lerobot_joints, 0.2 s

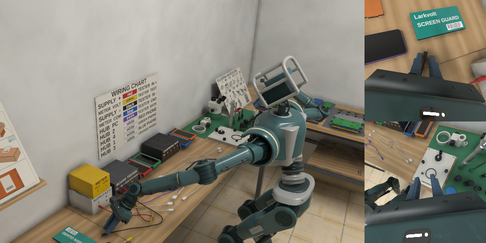R joints 116 120 -83 130 -64 82 -20, 292 -390 259, 54 39 -74, 59 -81 -1, 26. L joints 89 73 -118 55 -114 40 65, 469 765 30, 31 59 -75, 88 -48 -1, 19. Torso joints 298. Base. Camera -373 1605 1087, 46 -78 -43, -85 -53 4
{"right_j1.pos": 115.8, "right_j2.pos": 119.6, "right_j3.pos": -82.5, "right_j4.pos": 130.1, "right_j5.pos": -64.0, "right_j6.pos": 82.0, "right_j7.pos": -19.9, "right_grip.pos": 24, "left_j1.pos": 88.6, "left_j2.pos": 73.4, "left_j3.pos": -117.9, "left_j4.pos": 54.9, "left_j5.pos": -114.1, "left_j6.pos": 39.9, "left_j7.pos": 65.2, "left_grip.pos": 18, "t1.pos": 297.9, "forward.pos": 0.0, "left.pos": 0.0, "turn_left.pos": 0.0}

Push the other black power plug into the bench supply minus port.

{"right_j1.pos": 115.8, "right_j2.pos": 119.7, "right_j3.pos": -82.5, "right_j4.pos": 130.2, "right_j5.pos": -64.0, "right_j6.pos": 82.0, "right_j7.pos": -19.9, "right_grip.pos": 24, "left_j1.pos": 85.5, "left_j2.pos": 71.0, "left_j3.pos": -117.8, "left_j4.pos": 50.7, "left_j5.pos": -111.3, "left_j6.pos": 37.3, "left_j7.pos": 64.1, "left_grip.pos": 18, "t1.pos": 297.9, "forward.pos": 0.1, "left.pos": 0.0, "turn_left.pos": 0.0}
